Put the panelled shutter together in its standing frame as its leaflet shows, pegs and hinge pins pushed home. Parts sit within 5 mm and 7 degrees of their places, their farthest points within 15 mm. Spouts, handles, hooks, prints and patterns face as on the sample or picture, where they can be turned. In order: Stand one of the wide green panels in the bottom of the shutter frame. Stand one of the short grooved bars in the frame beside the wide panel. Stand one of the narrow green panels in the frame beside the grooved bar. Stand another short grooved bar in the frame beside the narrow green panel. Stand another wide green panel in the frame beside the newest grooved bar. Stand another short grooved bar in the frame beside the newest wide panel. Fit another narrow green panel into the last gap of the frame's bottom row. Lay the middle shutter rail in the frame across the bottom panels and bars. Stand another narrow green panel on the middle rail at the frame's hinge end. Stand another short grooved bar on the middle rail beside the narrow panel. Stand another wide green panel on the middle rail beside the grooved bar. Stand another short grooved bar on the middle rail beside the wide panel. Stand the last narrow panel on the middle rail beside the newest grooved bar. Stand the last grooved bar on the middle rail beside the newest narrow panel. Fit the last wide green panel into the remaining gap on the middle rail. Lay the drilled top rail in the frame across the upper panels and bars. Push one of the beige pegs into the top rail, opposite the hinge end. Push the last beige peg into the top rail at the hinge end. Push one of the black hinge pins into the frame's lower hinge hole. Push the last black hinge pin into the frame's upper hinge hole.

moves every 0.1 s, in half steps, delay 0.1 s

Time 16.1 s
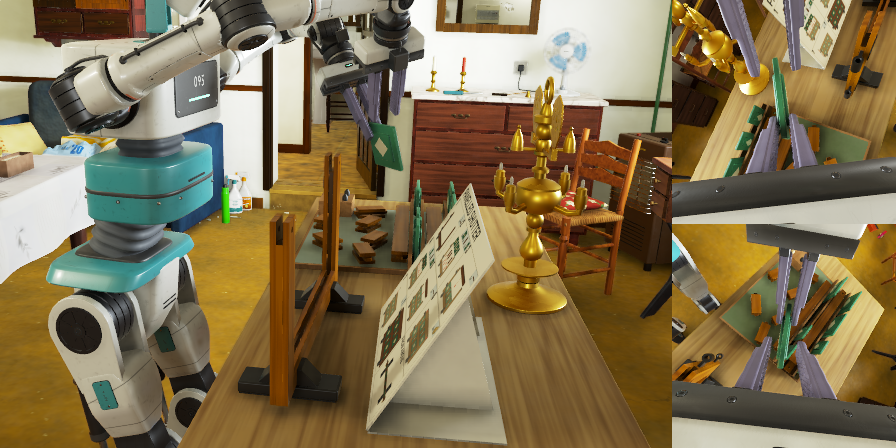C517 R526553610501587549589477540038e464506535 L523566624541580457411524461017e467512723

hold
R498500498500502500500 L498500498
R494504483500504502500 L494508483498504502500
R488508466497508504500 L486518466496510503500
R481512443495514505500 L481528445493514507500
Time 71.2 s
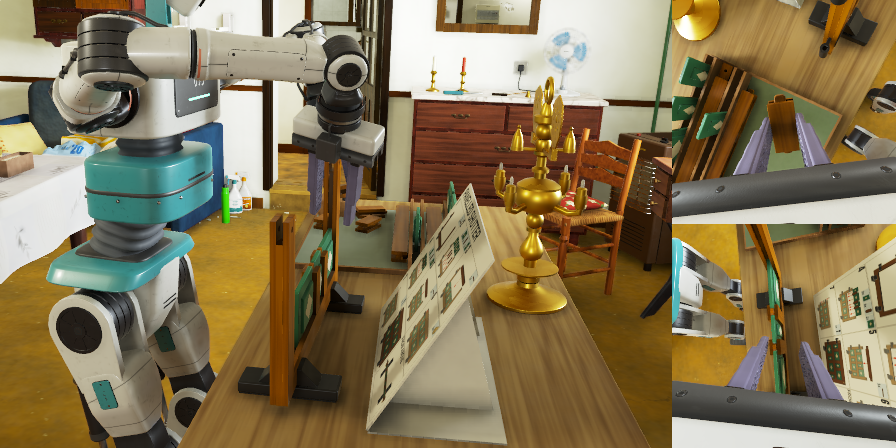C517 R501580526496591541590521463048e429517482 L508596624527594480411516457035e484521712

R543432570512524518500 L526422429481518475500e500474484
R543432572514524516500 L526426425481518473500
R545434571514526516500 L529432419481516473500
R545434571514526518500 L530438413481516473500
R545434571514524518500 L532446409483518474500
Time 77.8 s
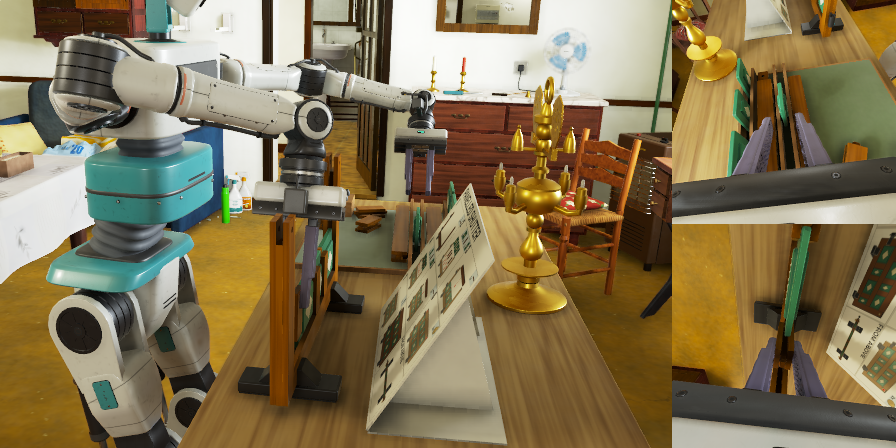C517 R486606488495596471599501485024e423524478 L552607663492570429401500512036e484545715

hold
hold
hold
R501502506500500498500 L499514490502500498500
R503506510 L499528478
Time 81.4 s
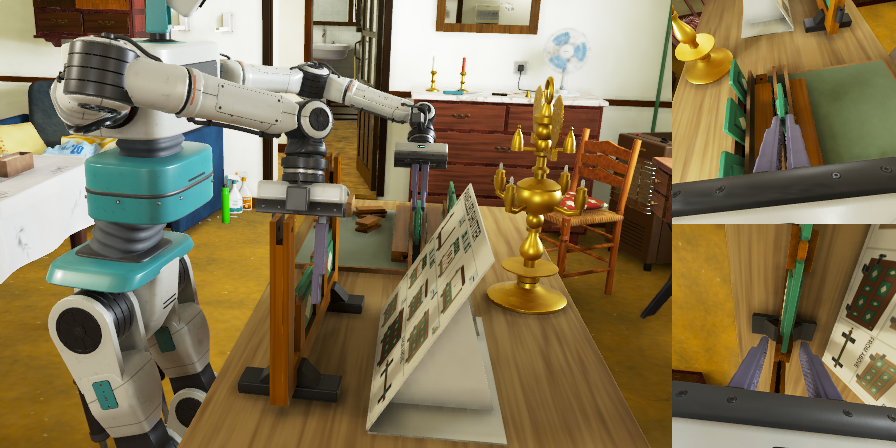C517 R487605495496596471599499485047e426523479 L552612653492571430401500511006e485546713

R521424555513514490491 L499440496500502500500
R524422566518518486500 L491448477498506498500
R527420568520520485500 L486458454498510498500
R531420571522520485500 L477466432500514498500
R531422571522520485500 L471468415501516496500
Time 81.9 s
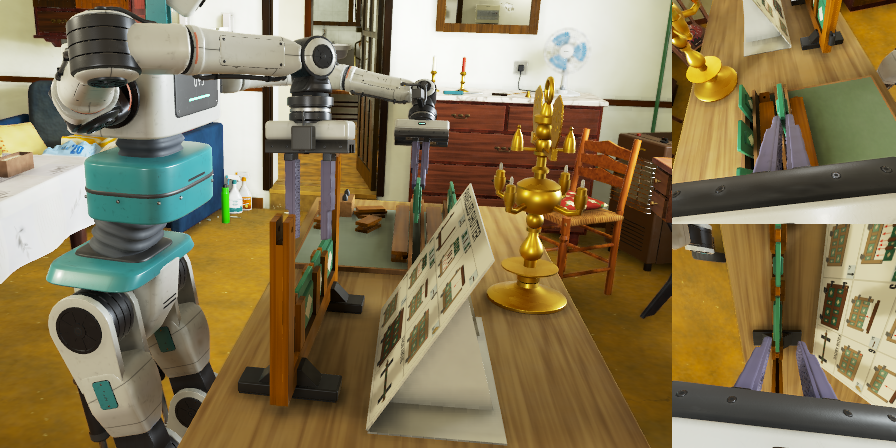C517 R493584510503599484595492471038e426515482 L550598648490571430401501516006e485540714

R532428575520520483500e508468517 L468472409499518496500
R536432581520522483500 L468470407499518496500
R538442590522522483500 L468470407499518496500
R540456594522522483500 L468472407499518496500e524484459
R542468596522520483500 L468472407499518496500e524480453
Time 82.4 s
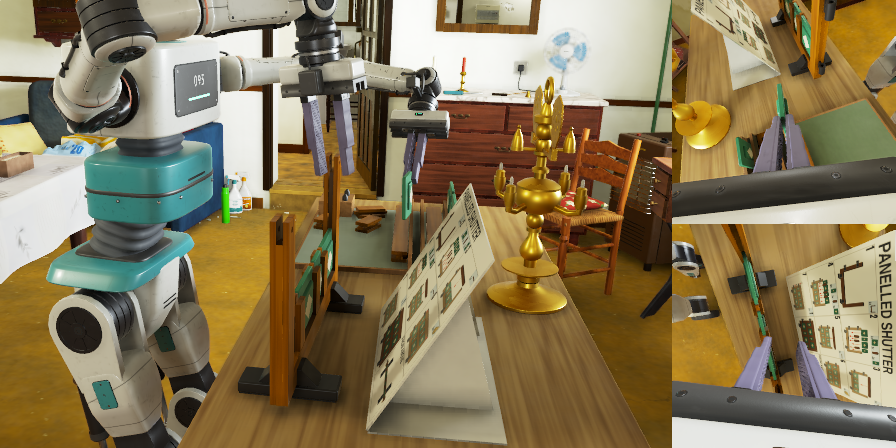C517 R502564532517598502586486450038e430508487 L542589623481572433405505532006e490537707

R542476596520518483500 L468470409499518496500e527482445
R537484584518516486500 L468470409499518496500e524484445
R530492564513512490500 L468470407499518496500e522486438
R521506537509508493500 L470470407499518496500e521488432
R514518518 L470470407499518496500e518486428
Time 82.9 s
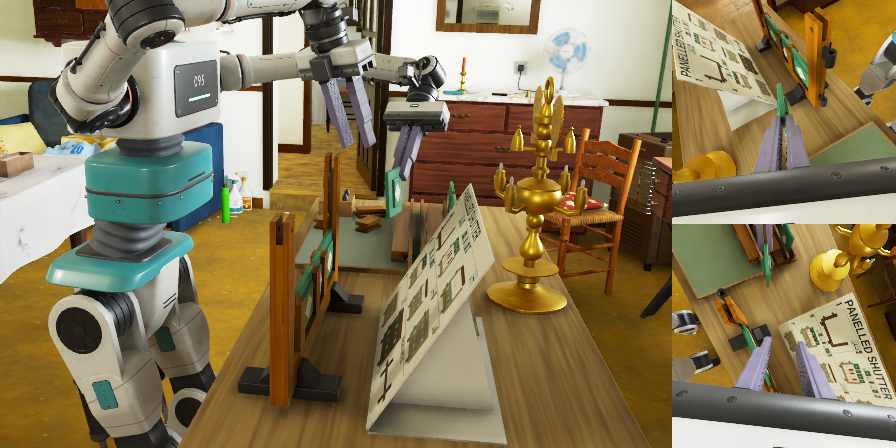C517 R512558556531594514574485435038e437504494 L533581597472572436413509548006e497532691

R507516505 L468470407499518496500e515482421
L467472411499518496500
L471474417499516496500
L475476428499514496500
L483482447499510496500
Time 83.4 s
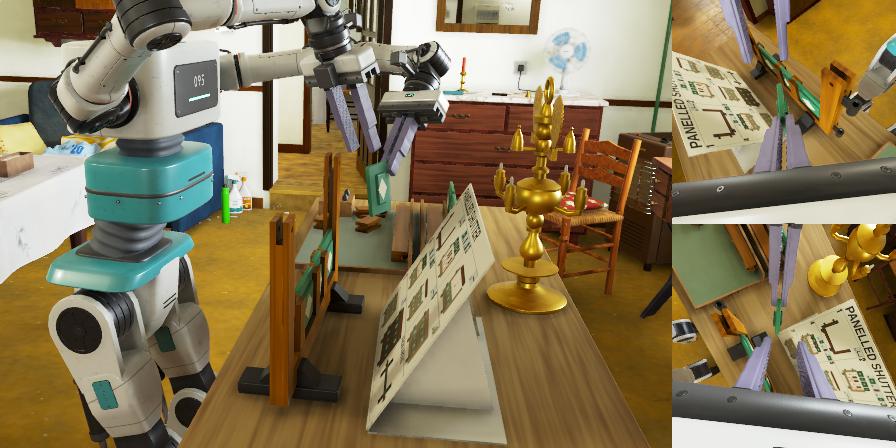C517 R514561558533593516573485433038e439504495 L525574572464573442423512563006e501528669

L490488466498506498500
L496496485498504500500
L499500496
hold
hold
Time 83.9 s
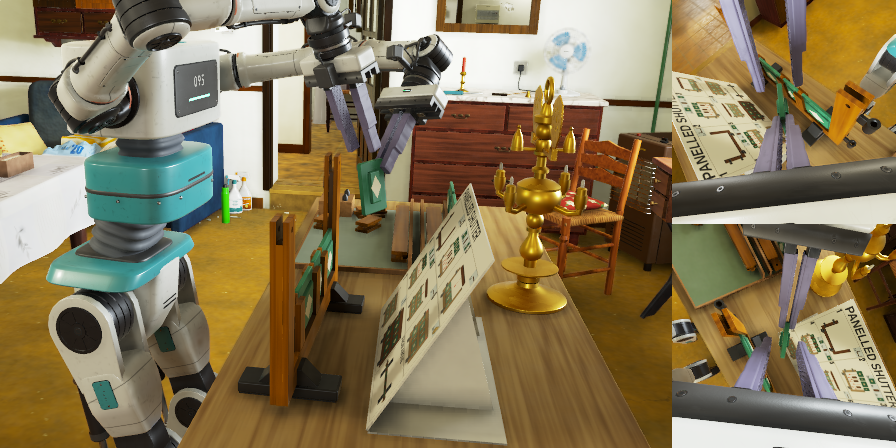C517 R514561558533593516573485433038e439504495 L522571564462573443427514567006e500527660

hold
hold
hold
L498500500
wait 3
R504510503
R508522503
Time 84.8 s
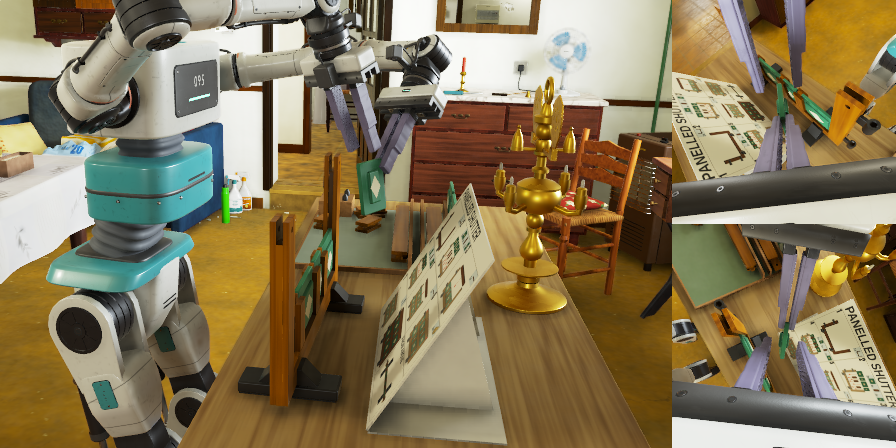C517 R514561558533593516573485433038e439504495 L522571564462573443427514567006e500527661

R512532504
R513536506
R513536506
R511536506e510506503
R510530503
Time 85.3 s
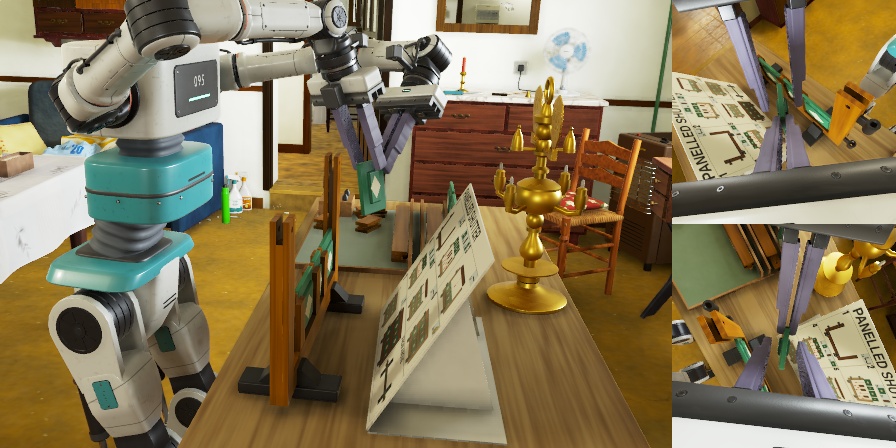C517 R517570559533593516573486433038e442507495 L522571564462573443427514567006e500527661

R508522503
R504512501
hold
hold
R500500500500502500462
hold
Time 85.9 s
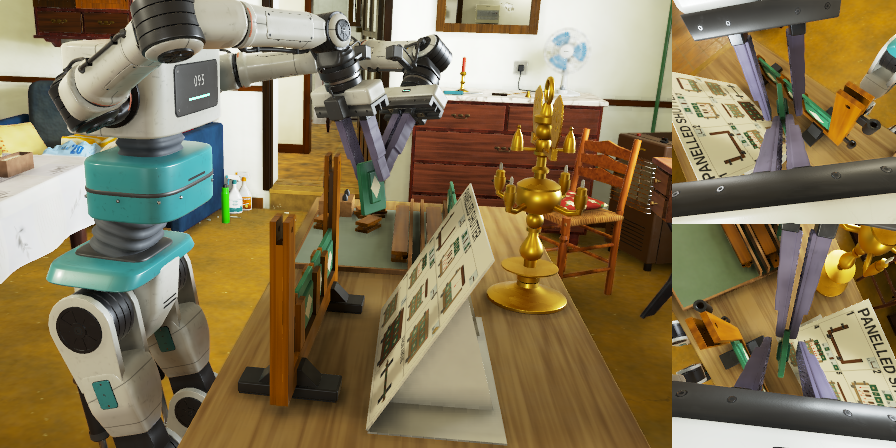C517 R519574560533593516573485433038e443508496 L522571564462573443427514567006e500527661

hold
hold
hold
hold
L500500502500500500530
hold
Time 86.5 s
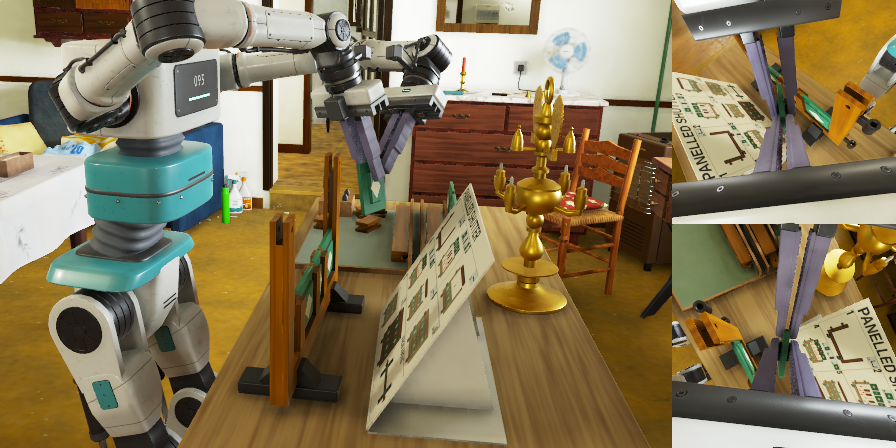C517 R519574560533593515572486433016e443508496 L522571564462573443427514567006e500527661

hold
hold
hold
hold
L503492504
L510480513
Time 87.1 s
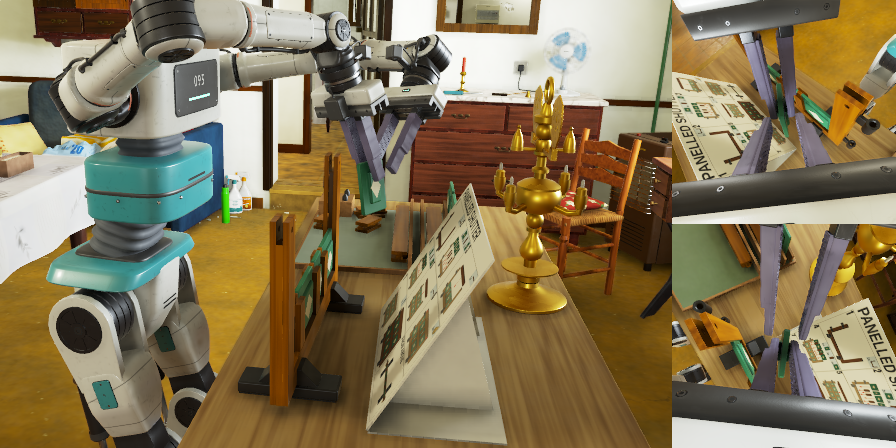C517 R519574560533593515572486433016e443508496 L522571564462573443427514567036e500527661

R498500498500502500500 L517472524502498500464
R497500492502508498500 L520470533
R492500481502518498500 L519484537506494499500
R490502470502528500500 L515510538513490496500
R486504466502534500500 L514534544519484494500
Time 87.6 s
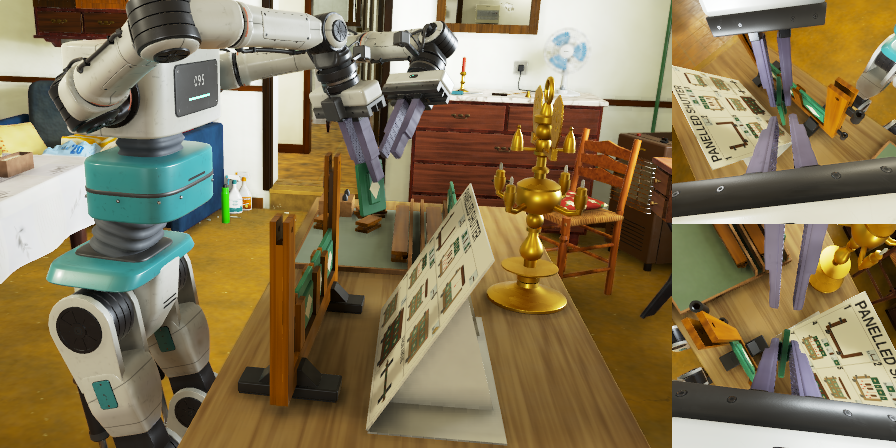C517 R518574558535593514568486428016e442508495 L526565571464574444425513565006e500524664

R487502462502538500500 L515552550523480495500
R487502462502538500500 L517558555527478494500e494484533
R485504462502538500500 L517560557527478494500e492480529
R485504462502538500500 L517558557527478494500
R485504462504536501500 L515558556527476494500
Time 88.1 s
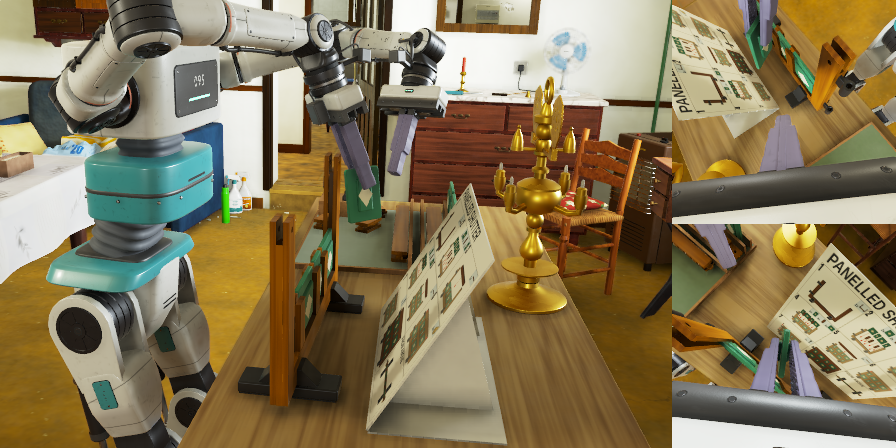C517 R514575547538593503538488408016e436507492 L530578585478587456415504552000e499520674

R485502462504536499500e479490493 L517558557527476492500
R483502461502536500500 L514558558527478492500
R485502462502538500500 L514556558527478494500
R485504464502538500500 L514558558527478494500
R485504464502536500500 L515558556525478493500
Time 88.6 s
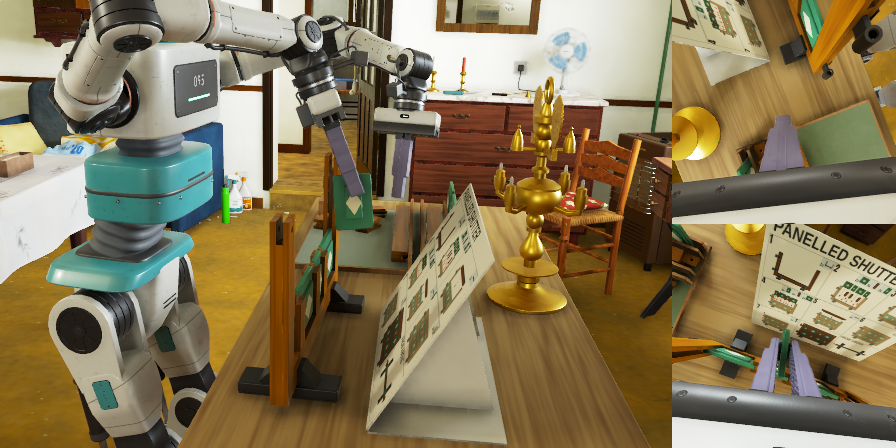C517 R510576537537592493504491400016e431505489 L534594601491597477405499533000e497518677

R483504461502536500500 L513554556525478493500
R483504461502538500500 L511550552523480493500
R483502461502538500500 L509548540519484494500
R483502463502538498500 L506542527512490498500
R483504463502536498500 L502536512506496499500e504508486
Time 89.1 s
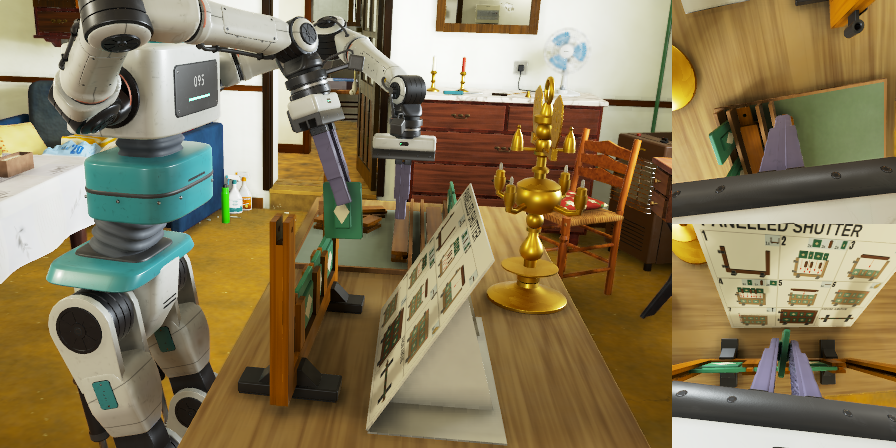C517 R506577526533593483469493405016e428505488 L538609615500600498401500513000e498518676

R483504463504536501500e490496499 L501526504
R483502461504538501500
R483502463502538500500
R483504463502536500500
R483504463502536500500
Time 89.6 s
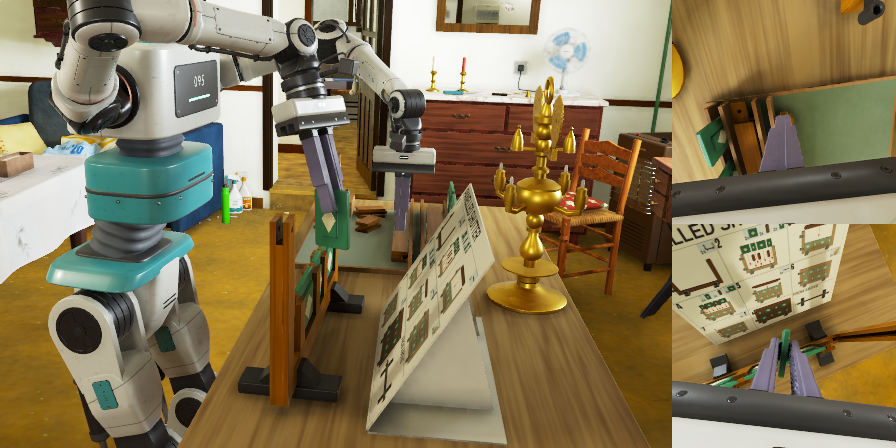C517 R501578516526593475437496422016e425505486 L538615617500600500401500512000e498520674

R481504463502538500500
R480502465502538500500
R480502465502536500500
R482504465502536500500e494518487
R482504465502538498500
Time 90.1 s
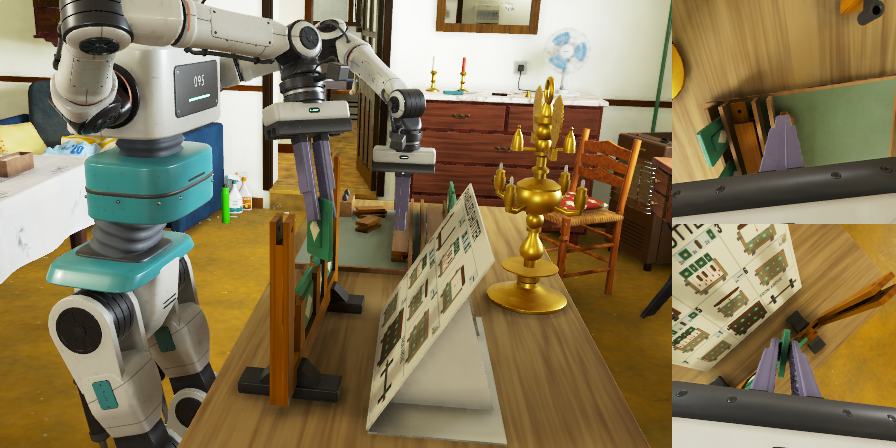C517 R496578506516594470414498449016e423506485 L538615617500600500401500512000e498520674

R482504465502538500500
R482502465502536500500
R480504465504536501500
R480504465504538499500
R482504467502536498500
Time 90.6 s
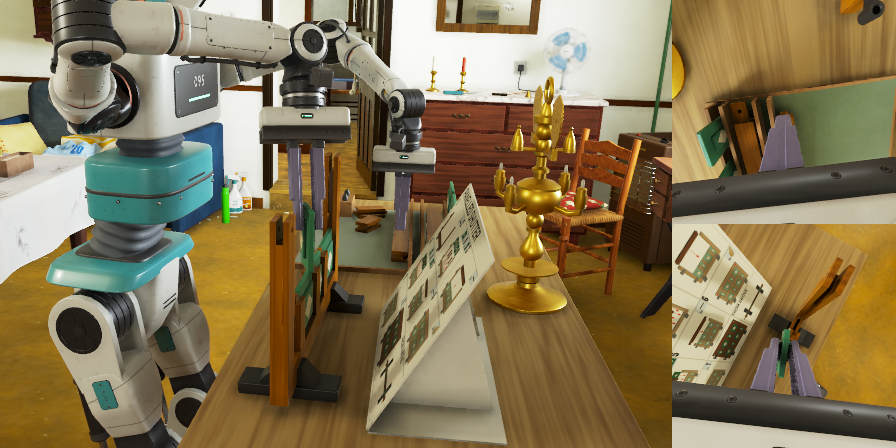C517 R491579496505595469402500483016e421509482 L538615617500600500401500512000e498520674

R482504467502534500500
R486508470502530500500
R488516472500522500500
R491522477500514500500
R494526481
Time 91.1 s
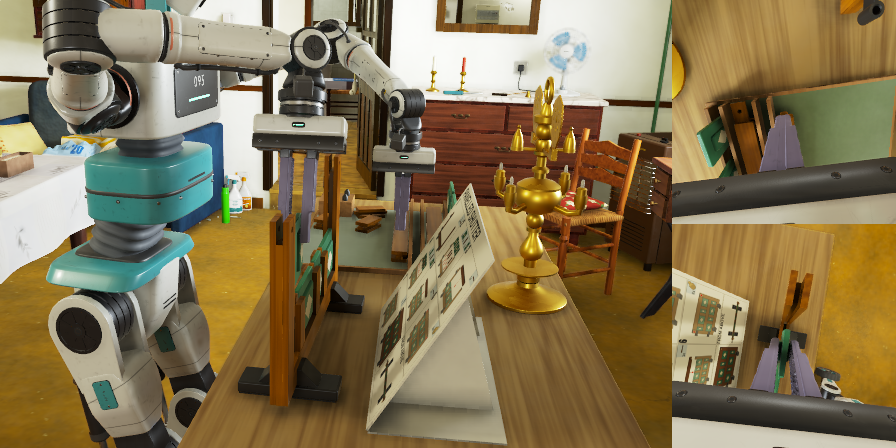C517 R486582488497596471401500512016e419512480 L538615617500600500401500512000e498520674

R498520488e499520492
R499510496e501516494
R500502498500500500500
hold
hold
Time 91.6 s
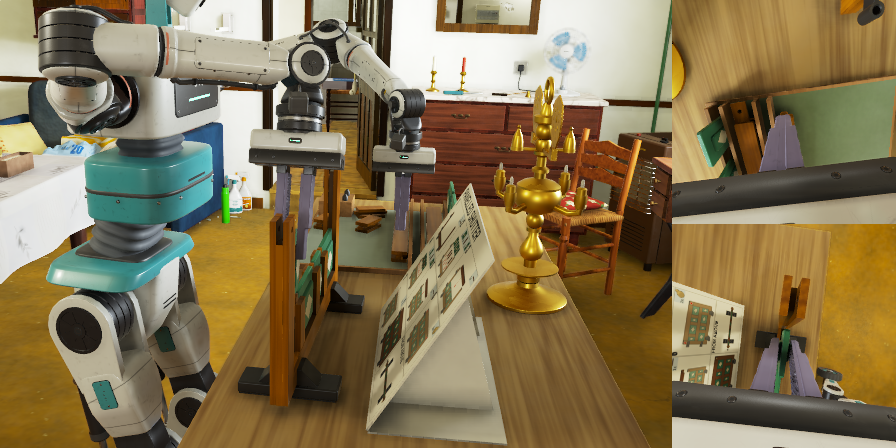C517 R486586485496596471401500515016e418516478 L538615617500600500401500512000e498520674

R499500496 L500512498
R498498488 L501526496500498500500
R498500484 L501540496
R498502484 L498548498e508534497
R499510490 L498546498e508540503
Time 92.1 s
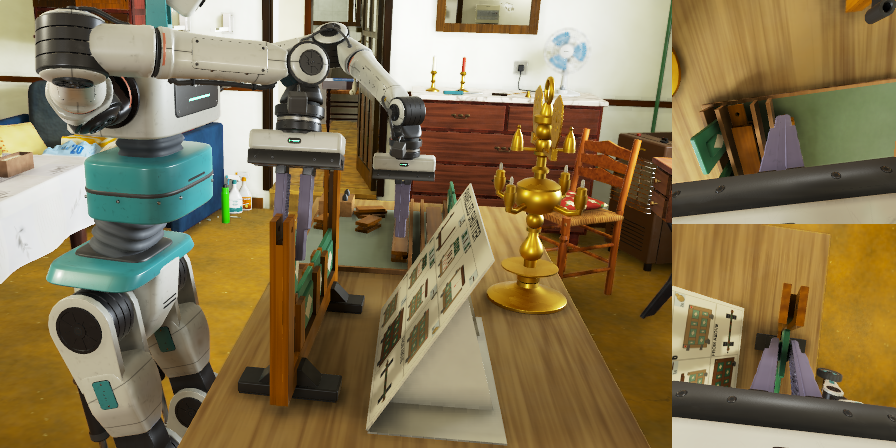C517 R485586482496596471401500515016e417516478 L538620616500600500401500511000e499523673

R499516496 L502540500
R500518500 L502530500
R500518500 L500520500
R500518502 L500512500
R499518504
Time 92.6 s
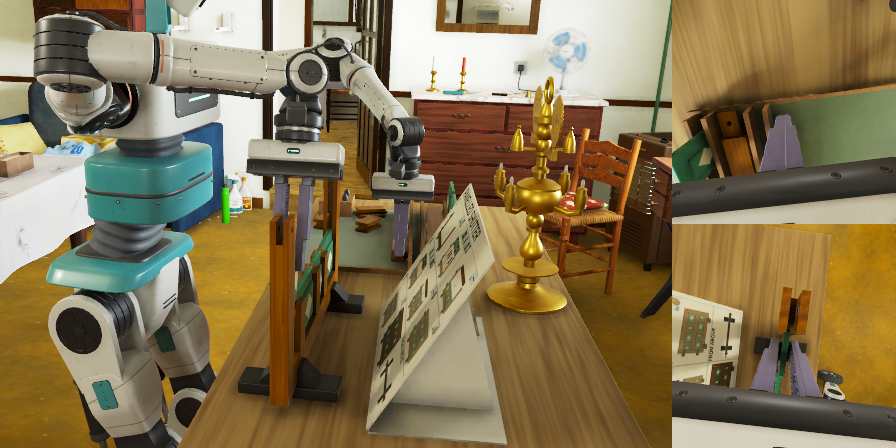C517 R485589481496595470401500515016e417518477 L538630616500600500401500511000e501530673

L500500500
hold
hold
hold
R501516504
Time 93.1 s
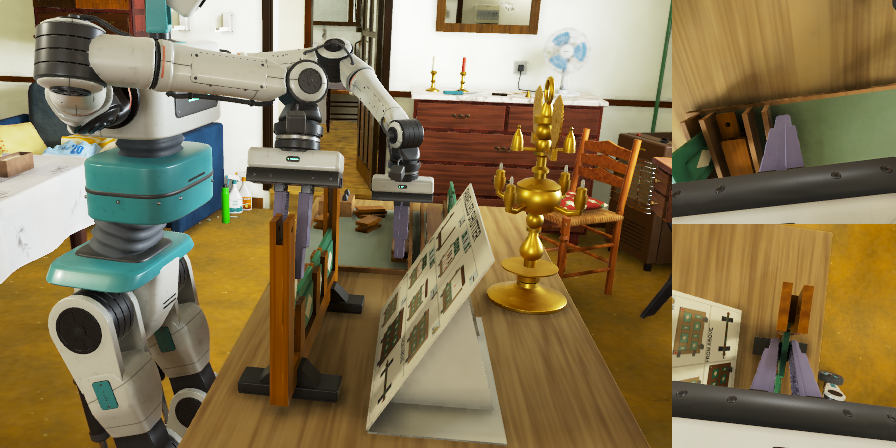C517 R485592481496595470401500515016e417518477 L538630616500600500401500511000e501530673

R501532504e505522495
R501544504e505530493
R501552504e506520497
R501552506e508516499
R501548506
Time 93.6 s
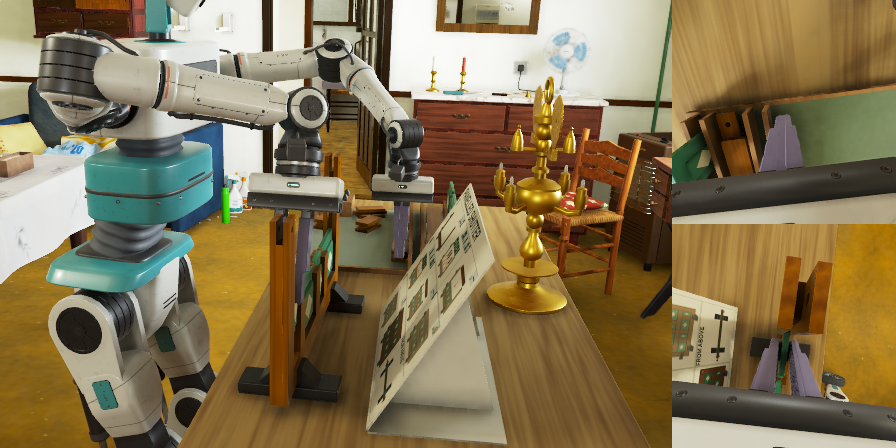C517 R485602480495595470401500515016e419523476 L538630616500600500401500511000e501530673

R501538506
R499528506
R501520506
R501516506
R501510506
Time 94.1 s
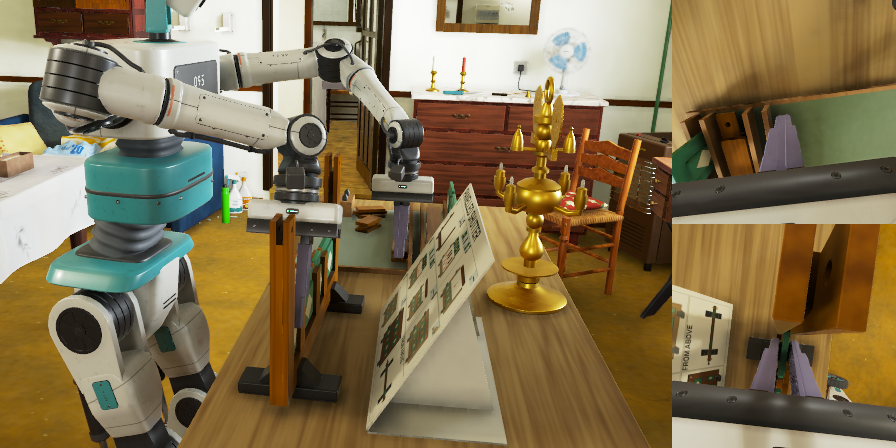C517 R485611480496595470401500515016e420526476 L538630616500600500401500511000e501530673

hold
hold
R501504506502500500522
hold
hold
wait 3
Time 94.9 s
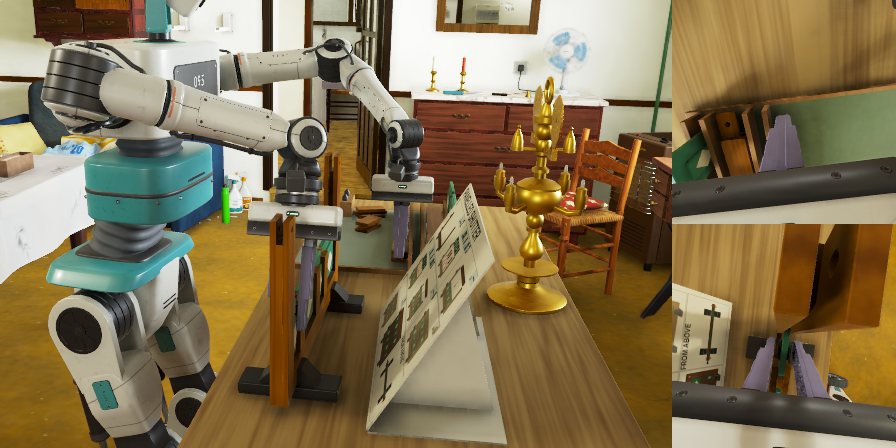C517 R485611481495596471401500515038e420526476 L538630616500600500401500511000e501530673

R500492502 L499498504
R501480506 L501500510
R503464510 L503500521
R502452514 L504500531
R502444514 L505500541
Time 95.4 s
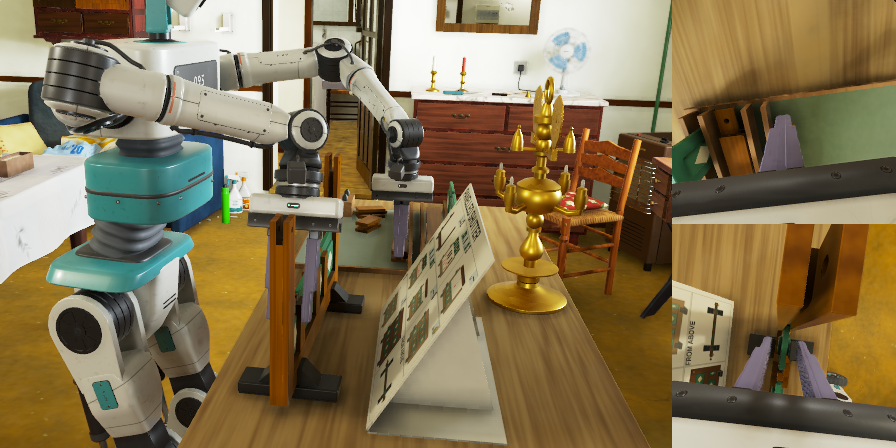C517 R485607482495596471401500515038e420525476 L538630618500600500401500511000e500530674

R503438510 L506502549
R501446506 L507500553
R501462504 L505500555e489506549
R500478500 L507500555e489514549
L507502553
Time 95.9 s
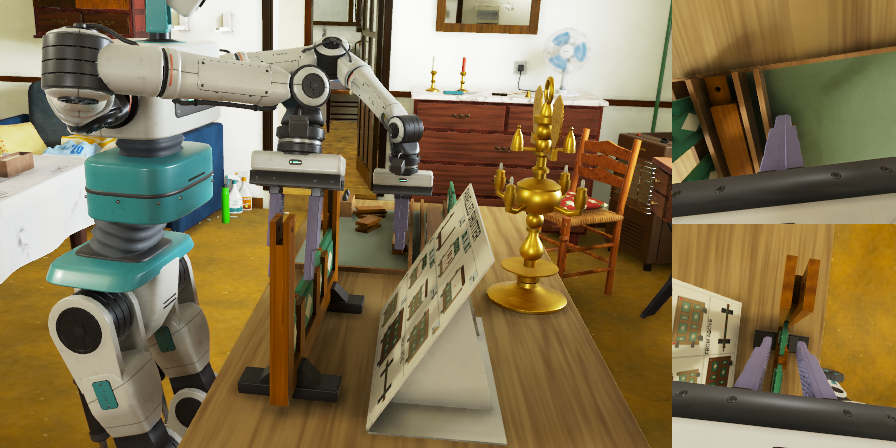C517 R486593485496596471401500515038e419521477 L540630631500600500401500511000e498530686

L507502553
L507500553
L507500555
L507500555
L505500553
